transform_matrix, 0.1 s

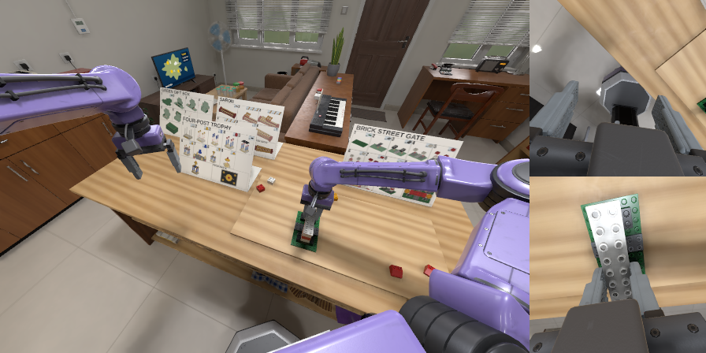R 433 -273 127, 0 0 -100, -53 -85 0, 31. L 559 178 335, 0 0 -100, 0 -100 0, 94. Base. Camera 128 -20 671, 69 -18 -70, -25 -97 0
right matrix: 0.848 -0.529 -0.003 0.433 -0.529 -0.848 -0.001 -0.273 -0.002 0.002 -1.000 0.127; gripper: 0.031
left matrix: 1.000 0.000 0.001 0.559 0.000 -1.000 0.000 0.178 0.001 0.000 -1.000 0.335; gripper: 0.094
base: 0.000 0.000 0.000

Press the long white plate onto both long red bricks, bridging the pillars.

right matrix: 0.848 -0.530 -0.006 0.434 -0.530 -0.848 0.001 -0.274 -0.006 0.002 -1.000 0.124; gripper: 0.021
left matrix: 1.000 0.000 0.000 0.560 0.000 -1.000 0.000 0.178 0.000 0.000 -1.000 0.335
